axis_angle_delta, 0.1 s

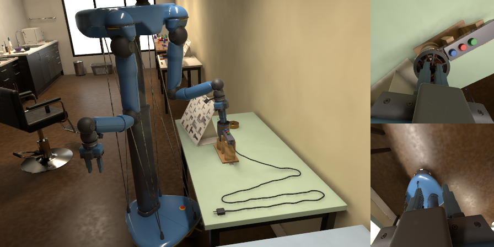R 132 -520 188, 0 0 -100, -82 -58 0, 40. L 368 250 203, 18 2 -98, 9 -100 0, 12. Base. Camera 1163 -1146 886, -56 72 -40, 80 60 -5

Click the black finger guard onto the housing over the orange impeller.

right position: 0.1 0.0 0.0
left position: 0.1 0.0 -1.1; rotation: 0.02 0.99 -0.14 0.2; gripper: 0.0
base: 0.0 0.0 0.0
